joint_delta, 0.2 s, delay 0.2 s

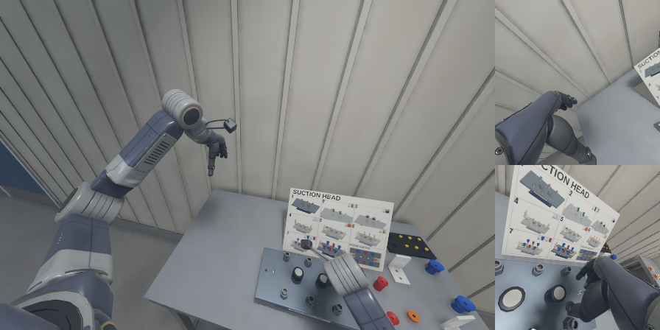R joints 50 25 -79 112 -9 -99 61, 450 -186 164, 0 0 -100, 85 -53 0, 29, tips 14 16 124, 15 77 125, 7 44 73, -10 41 64, -22 40 57. L joints 44 89 -51 87 63 -99 32, 563 243 467, 0 0 -100, -100 0 0, 96, tips 15 12 123, 21 -106 124, 4 -106 125, -13 -107 122, -28 -104 102. Torso joints 734. Base. Camera 121 24 767, 82 21 -54, 25 -97 0

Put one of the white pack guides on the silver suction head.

R567523519537548492437499t500499500i500500500m500500501r500500502l500500502 L500500500499500500499500 B500500500
